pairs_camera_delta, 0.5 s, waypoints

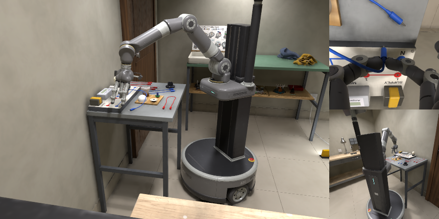R -246 -75 1510, -13 92 36, -19 33 -92, 3, tips 0 -15 159, 30 96 176, 0 12 161, -30 96 176. Base. Camera 1396, -1 -92 -39

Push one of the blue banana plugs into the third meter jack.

position x=-33 y=-68 z=+45 grip=-3 thumb thumb_x=+0 thumb_y=+10 thumb_z=-6 index index_x=+0 index_y=+0 index_z=+0 middle middle_x=+0 middle_y=-17 middle_z=-11 ring ring_x=+0 ring_y=-1 ring_z=+0 | base forward=+0 left=+0 turn_left=+0.0
